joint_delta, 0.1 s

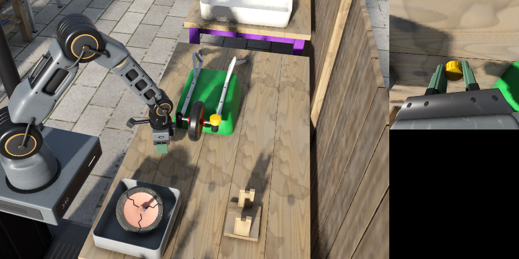R joints -42 36 115 0 29 22, 365 275 55, 0 1 -100, -33 94 1, 34. Torso joints 463. Camera 722 -634 1026, -19 71 -68, 96 27 1

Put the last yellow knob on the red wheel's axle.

R496445499492556326490
